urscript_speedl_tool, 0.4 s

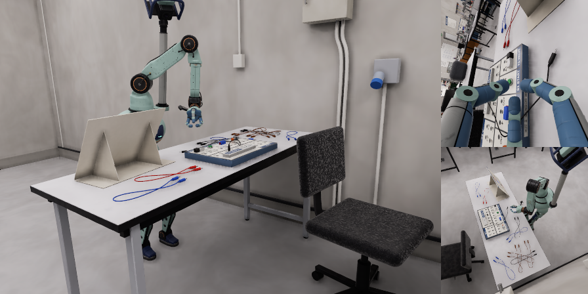R -159 282 1779, 4 41 -91, 2 91 41, 19, tips 0 -17 147, 15 9 147, -15 9 147. Base. Camera 1174, -1 23 97, 100 3 0

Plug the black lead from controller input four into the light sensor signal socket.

speedl(in_tool([-0.012, -0.097, 0.052, 0.02, 0.85, 0.70]), a=5)
rq_move(221)
set_thumb([0.000, 0.000, 0.000])
set_index([0.000, 0.000, 0.000])
set_middle([0.000, 0.000, 0.000])
set_base([0.000, 0.000, 0.000])
